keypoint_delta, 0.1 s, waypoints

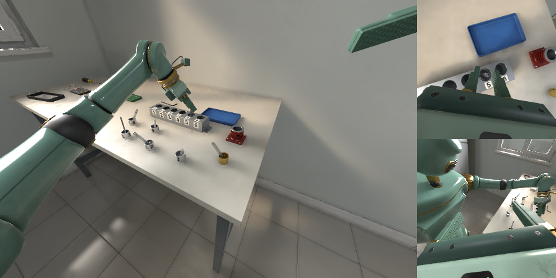R 166 24 117, -95 31 1, -10 -34 94, 110. L -70 235 520, 44 86 27, 52 0 -86, 30. Camera 315, 0 61 79, 100 0 0

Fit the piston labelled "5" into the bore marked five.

R500499499499501500499501500 L500498501502501494497502502
